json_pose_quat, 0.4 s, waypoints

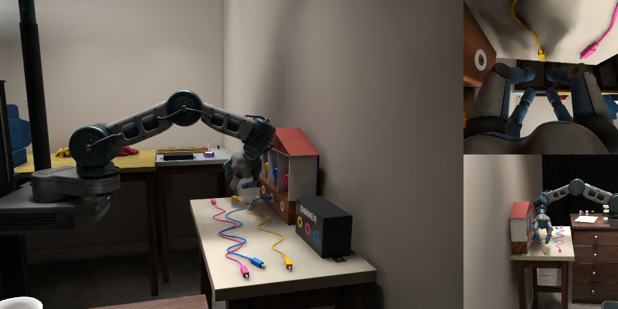R 617 161 76, -21 67 -71, -82 27 50, 36, tips 0 -28 157, 27 0 157, 0 27 157, -28 0 157. Base. Camera 515 -1008 371, 7 98 -17, 100 -7 0
{"arm": {"position": [0.617, 0.161, 0.076], "rotation": [0.092, -0.475, 0.793, 0.370], "gripper": 0.036, "thumb": [0.000, -0.028, 0.157], "index": [0.027, 0.000, 0.157], "middle": [0.000, 0.027, 0.157], "ring": [-0.028, 0.000, 0.157]}, "base": [0.000, 0.000, 0.000]}

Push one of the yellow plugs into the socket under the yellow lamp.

{"arm": {"position": [0.614, 0.169, 0.033]}}
